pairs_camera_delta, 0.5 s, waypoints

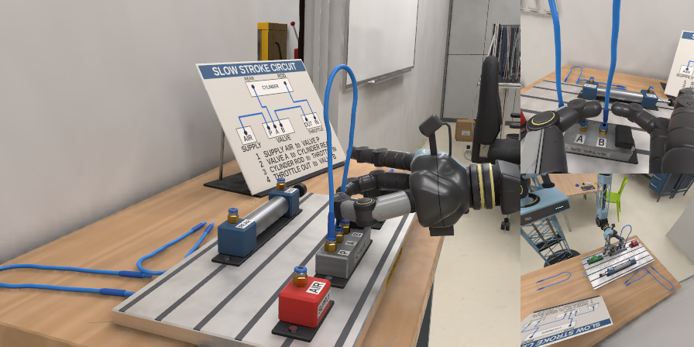R 110 33 749, -93 8 37, 33 -31 89, 14, tips 0 -21 157, 30 120 161, 0 16 160, -30 122 159. Base. Camera 319, 0 -97 -24

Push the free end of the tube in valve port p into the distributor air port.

position x=+0 y=+0 z=+1 grip=-14 thumb thumb_x=+0 thumb_y=+8 thumb_z=+1 index index_x=+0 index_y=+3 index_z=-4 middle middle_x=+0 middle_y=-8 middle_z=+1 ring ring_x=+0 ring_y=+3 ring_z=-3
